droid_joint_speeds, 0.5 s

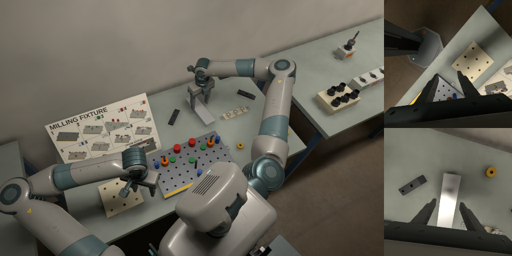R joints 106 62 -121 97 -84 73 41, 586 -460 61, 0 0 -100, -15 -99 0, 75. L joints 90 20 -80 139 97 -97 64, 354 47 159, 0 0 -100, 82 57 0, 60. Torso joints 705. Base. Camera -5 166 1136, 39 -39 -83, -66 -75 4

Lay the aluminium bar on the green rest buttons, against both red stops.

[-0.07, 0.01, -0.02, 0.03, -0.05, -0.07, 0.03, 0.42, 0.00, 0.00, 0.00, 0.00, 0.00, 0.00, 0.00, 0.53, 0.000, 0.000, 0.000, 0.000]
